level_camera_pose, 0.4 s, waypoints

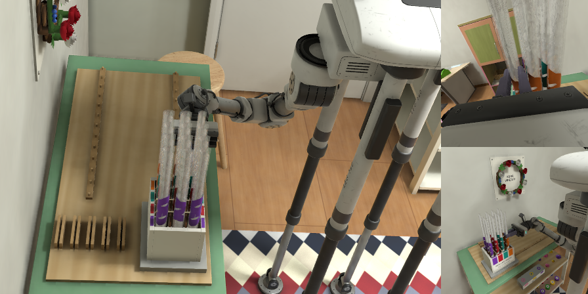R 89 1132 1131, 6 -1 -100, -100 0 -6, 15. Base. Camera 1366, 9 69 72, 99 -13 0
R522783533506499400400500494015 B500500500

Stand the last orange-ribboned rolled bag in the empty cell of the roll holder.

R522783533505500400400500495028
